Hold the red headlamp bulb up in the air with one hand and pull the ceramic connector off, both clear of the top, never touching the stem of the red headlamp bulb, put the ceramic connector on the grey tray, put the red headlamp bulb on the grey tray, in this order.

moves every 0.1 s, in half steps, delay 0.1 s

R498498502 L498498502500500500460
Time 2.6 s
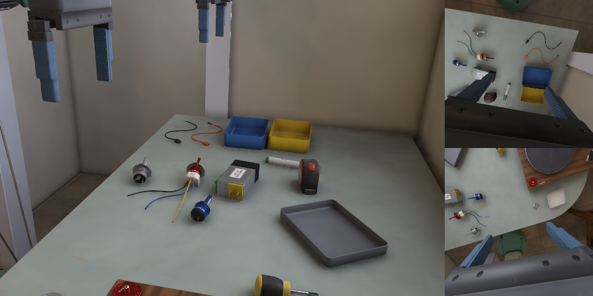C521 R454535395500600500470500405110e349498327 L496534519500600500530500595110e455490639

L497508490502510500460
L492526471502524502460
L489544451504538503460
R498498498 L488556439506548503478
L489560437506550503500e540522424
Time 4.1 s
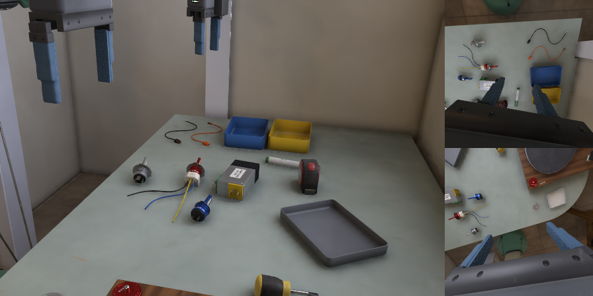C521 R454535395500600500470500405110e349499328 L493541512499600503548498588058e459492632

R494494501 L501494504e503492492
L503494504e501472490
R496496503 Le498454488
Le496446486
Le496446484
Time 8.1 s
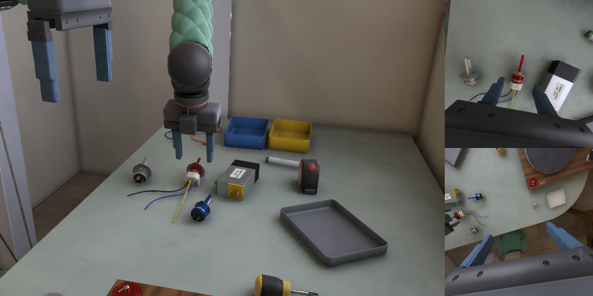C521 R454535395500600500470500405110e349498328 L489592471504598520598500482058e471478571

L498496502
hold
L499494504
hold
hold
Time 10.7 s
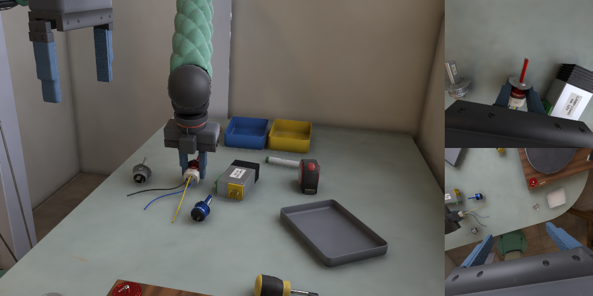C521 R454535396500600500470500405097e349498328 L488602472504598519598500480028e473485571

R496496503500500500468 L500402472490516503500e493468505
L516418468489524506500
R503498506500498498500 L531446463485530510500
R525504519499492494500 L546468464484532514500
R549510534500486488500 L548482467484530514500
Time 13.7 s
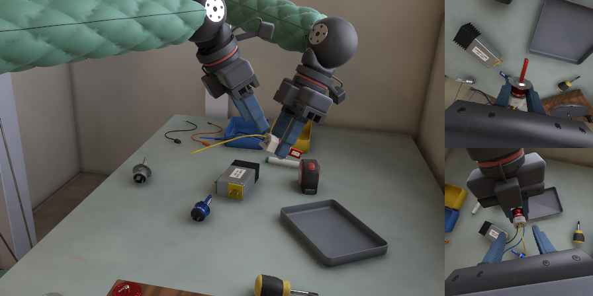C521 R518559435548586517534500406055e390515351 L528574438460591486534500406028e473507548

hold
R511518505
R523536509502498500500
R523540509
R519530508
R513524506
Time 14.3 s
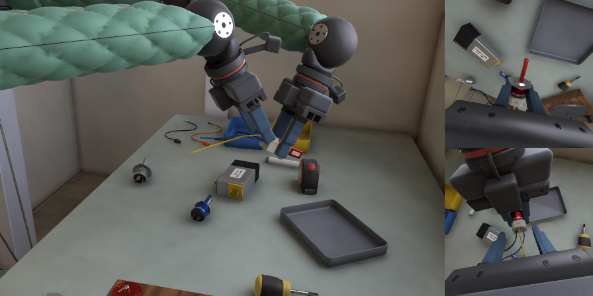C521 R522565436547586518534501406055e392518353 L528574438460591486534500406028e473507548

R509516505500500500500
R504506503
hold
hold
R499496504500498500460
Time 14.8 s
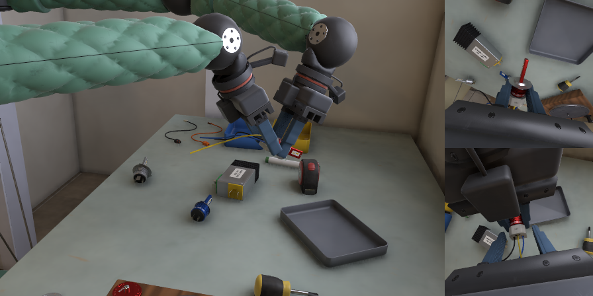C521 R524570436547586518534501406055e394521354 L528574438460591486534500406028e473507548

R499496504500498500460
R498496502500500500460
R498496502500500500460
R498496502500500500490
R498496502500500500490
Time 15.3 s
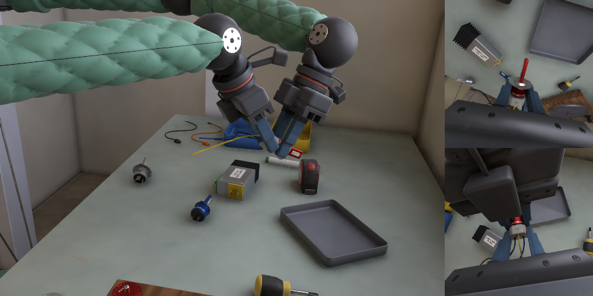C521 R525570437547586519535501406031e394521355 L528574438460591486534500406028e473507548

R498496502500500500490
hold
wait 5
R496496503
hold
hold
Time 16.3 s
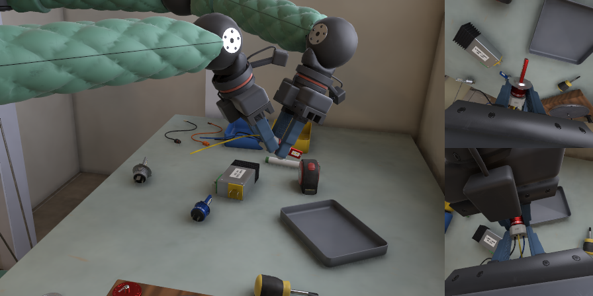C521 R524570436547586519535501406031e394521354 L528574438460591486534500406028e473507548

hold
R490490499
R484486498
R477482495
R473480494500500500500 L505500507500500498500
R467476492
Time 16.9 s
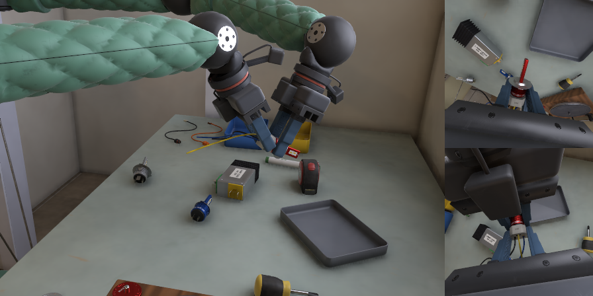C521 R523569436548586519535501406031e392521353 L526573437459590486533500406028e473507548

R458472489
R453470484
R453476484
R469482492
hold
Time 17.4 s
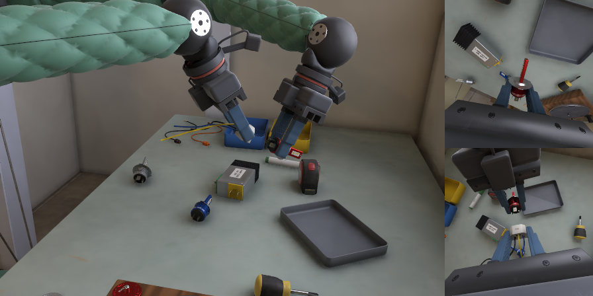C521 R512563432548586518535501406031e385518347 L528574438460591486534500406028e473507548

hold
hold
L498496502
hold
R496496501 L496494503
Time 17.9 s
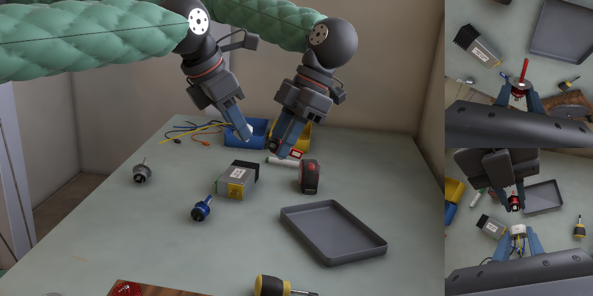C521 R512563432547586519535501406031e384518346 L528574438460591486534500406028e473507548

hold
hold
hold
R496518482499504496500 L505496524
R500538468501506492500 L511496549
R533546475503506492500 L518496570e504512528
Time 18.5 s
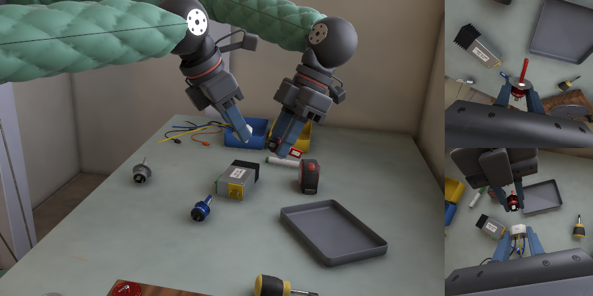C521 R511564430548586518534500406031e383518345 L528574439460591486534500406028e473507549

R574538498503506492500 L520496576e502510530
R597534513501506492500 L525496583e502512532
R601532515501506492500 L523500582e502514528
R601526517501506492500 L518496572e501508522
R597528515501506492500 L511496555
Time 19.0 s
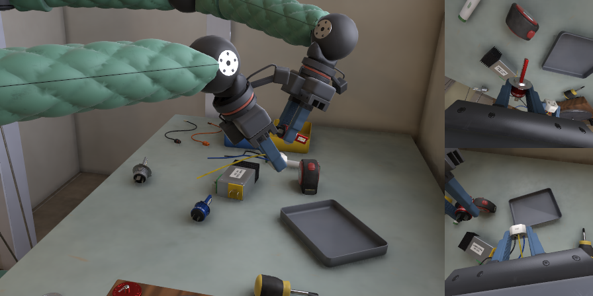C521 R531576428555582517529501404031e391526353 L535574459460591486534500406028e475506565

R595530513501506492500 L504494530
R589542514501506492500 L500494512
R564562512501506492500
R541580507 L498498500
R516572502499502496500
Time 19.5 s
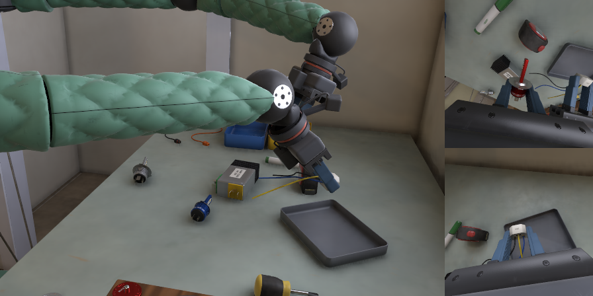C521 R554588431560578515524500403031e406533369 L537574467460591486534500406028e475505571

R502556502499502496500
R496538501 L496494501
R496526501
R498512502 L498496502
hold
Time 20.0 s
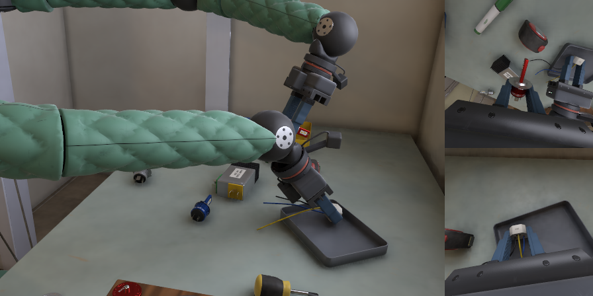C521 R557603431563577514523499403031e407541373 L537574467460591486534500406028e475506571

hold
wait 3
R496498501500500500500 L496496499
hold
hold
hold
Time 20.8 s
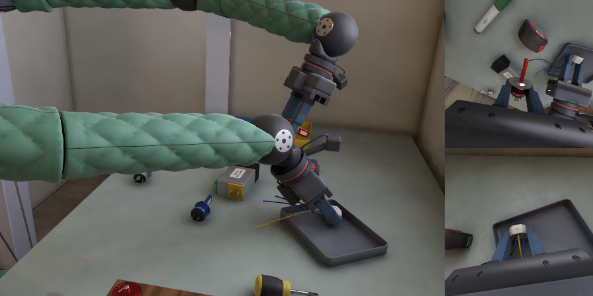C521 R557604432563577514523500403031e407541373 L537574467460591486534500406028e475506571

R498498500500500500516
hold
hold
hold
hold
hold
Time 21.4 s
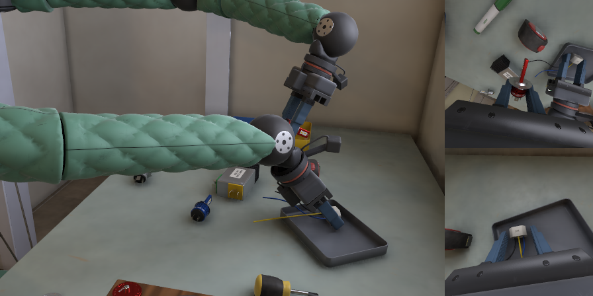C521 R557604431563577515523500403047e407542373 L537574467460591486534500406028e475506571

hold
hold
R490464497
R479432493 L499498496500502498500
R463414477500506500500 L503502477499508492500
R448424461500510500500 L508506457500514484500
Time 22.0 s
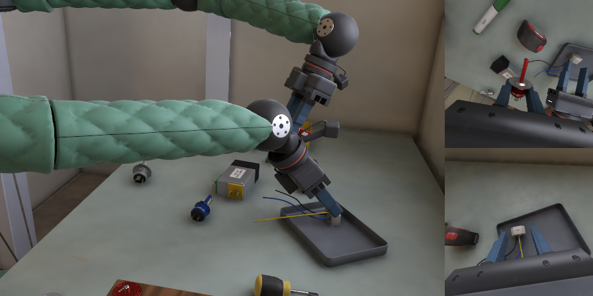C521 R554595430563577514522500402047e405538370 L537574466461591486532499405028e475506570

R437438436500516500500 L515512435501520476500e495508404
R429456423500522500500 L520516423502522471500e491508390
R429466419500524500500 L522514422502524469500e489514390
R426466417500524502500 L522516420500526468500e487516391
R429466423500524502500 L522512424500524468500e484514395
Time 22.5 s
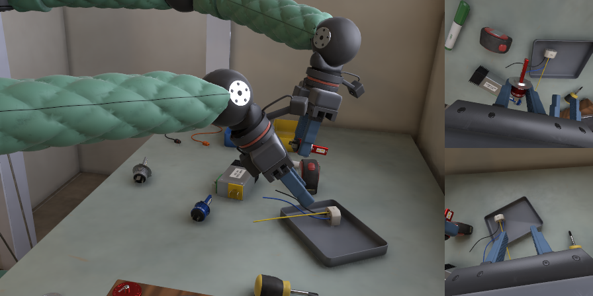C521 R537582412565576502504500400047e390531353 L542579447480598493512495401028e474505553

R427466421500524500500 L522512424500524470500e479522392
R429466423500524500500 L524512424500524470500e475524390
R429464421500524500500 L522514422500524468500
R436474432498520502500 L522516424500524468500
R448476444498516502500 L521524429500524470500
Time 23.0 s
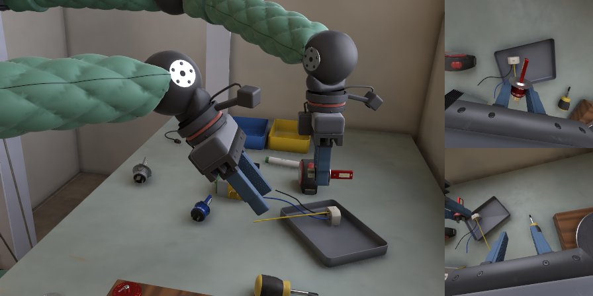C521 R517574390564576488482500402047e372526339 L548583426506600494488495401028e469505532

R470484472500510500500 L517552445500522474500
R491492491500504500500 L512576468501518478500
L507574489500512484500e479562450
L500562500499508490500e483552462
L499538504499504494500
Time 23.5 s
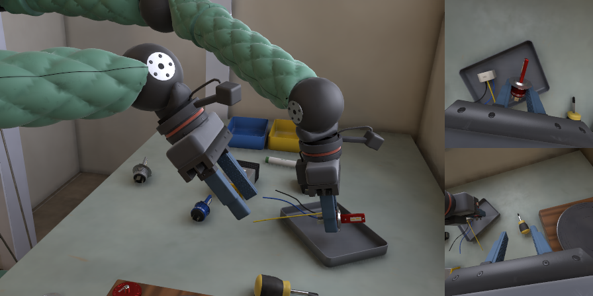C521 R512572384562577484476500403047e365525335 L552600415524597493472500404028e465514519

L496524503499502496500
L496512503
R498496502
hold
hold
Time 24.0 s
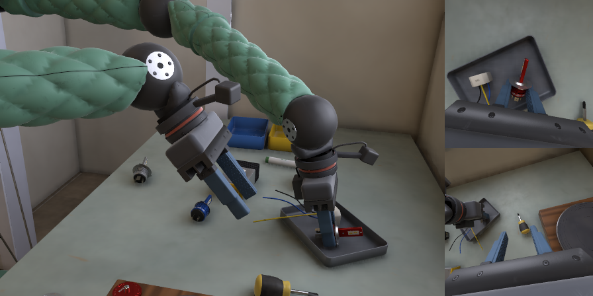C521 R512571384562577484476500403047e365525335 L552605414526596492470500404028e465517519

hold
hold
hold
R499496504
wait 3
L497496504500500498518
hold
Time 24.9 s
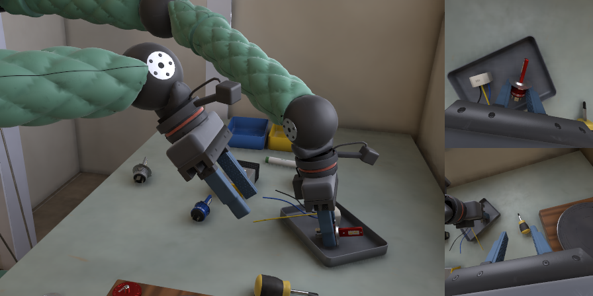C521 R512571384562577484476500403047e365525335 L552605415526596492471500404028e465517519

hold
L498494502
hold
hold
L495484505
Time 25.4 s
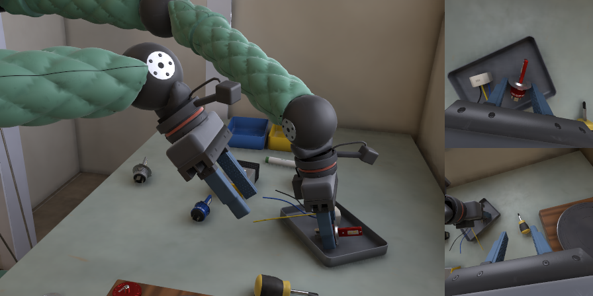C521 R512571384562577484476500403047e365525335 L552605415526596492471500404046e465517519

L489464506
L483442510
Re511506507 L478428513e503472506
L474418514e503464510
L472418518e502462518
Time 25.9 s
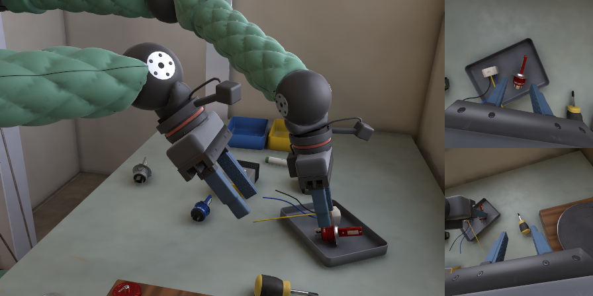C521 R512571384562577484476500403047e365524335 L549593416527596492471500404046e467509525

R500498502 L472428520e504470512
L478440519e501480508
L483456512
L491482507
hold
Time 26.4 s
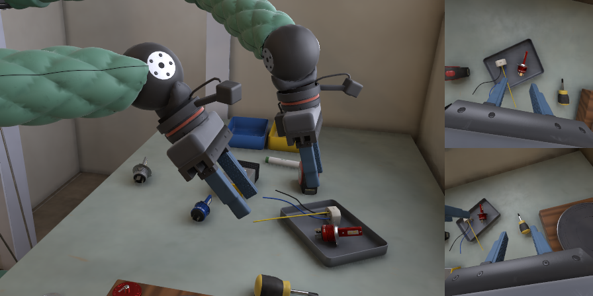C521 R512571384562577484476500403047e365524335 L543578420527596492471500404046e470496535

R498496502 L498496502
hold
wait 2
L499494504
hold
L499496504
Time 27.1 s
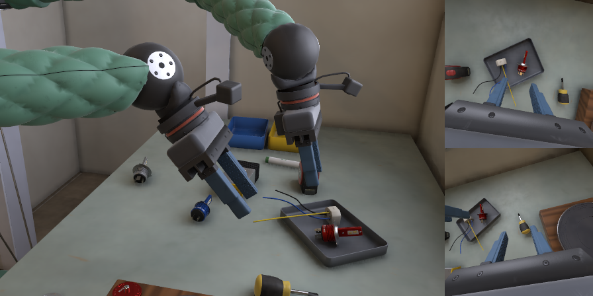C521 R512571384562577484476500403047e365524335 L543578420526596492471500404046e470496535

hold
hold
hold
hold
hold
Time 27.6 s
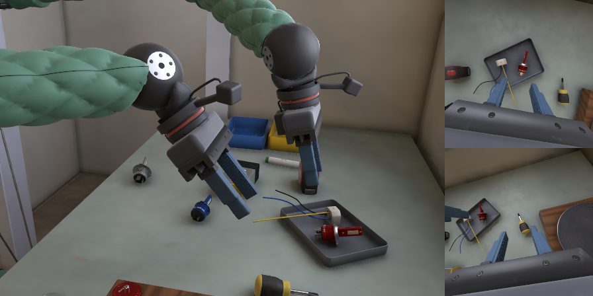C521 R512571384562577484476500403047e365524335 L543578420526596492470500404046e470496535

hold
hold
hold
hold
hold
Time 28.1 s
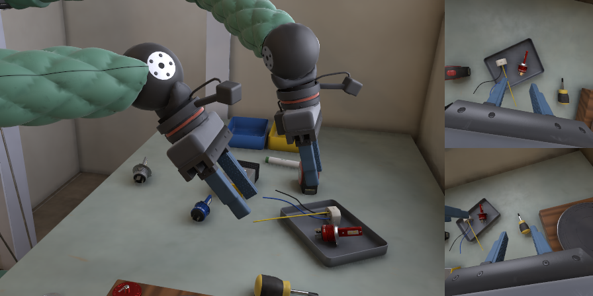C521 R512571384562577484476500403047e365524335 L543578420526596492470500404046e470496535

done
